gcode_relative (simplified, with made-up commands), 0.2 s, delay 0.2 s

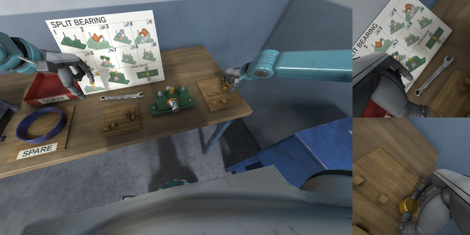R 548 -355 19, 0 0 -100, 100 3 0, 14, tips 17 26 107, 17 66 108, 6 43 67. L 496 216 181, 0 0 -100, -98 21 0, 40, tips 16 -9 124, 15 -84 126, 6 -43 74. Base. Camera 154 -14 452, 52 -11 -85, -20 -98 0

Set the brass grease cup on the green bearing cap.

T1 G91 G1 X-5.0 Y35.3 Z22.9 A0.0 B-0.1 C6.3 S0.3
T2 G91 G1 X0.0 Y0.0 Z0.0 A0.0 B0.0 C0.0 S39.5
